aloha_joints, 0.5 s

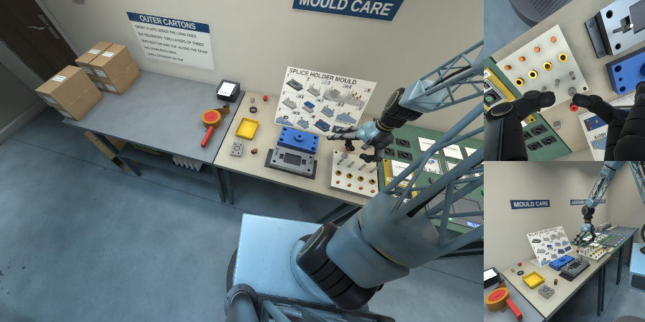R joints 38 21 14 126 -6 34 -69, 521 -217 112, 2 2 -100, 65 76 3, 28, tips 0 -27 158, 30 124 157, 0 24 160, -30 124 157. Torso joints 504. Base. Camera 7 212 788, 51 7 -86, 14 -99 0
[0.663, 0.362, 0.240, 2.192, -0.105, 0.595, -1.210, 0.19, 0.000, -0.027, 0.158, 0.030, 0.124, 0.157, 0.000, 0.024, 0.160, -0.030, 0.124, 0.157, 0.504, 0.000, 0.000, 0.000]

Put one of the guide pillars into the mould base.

[0.595, 0.406, 0.204, 2.220, -0.105, 0.512, -1.073, 0.18, 0.000, -0.027, 0.157, 0.030, 0.124, 0.157, 0.000, 0.025, 0.160, -0.030, 0.124, 0.157, 0.504, 0.000, 0.000, 0.000]
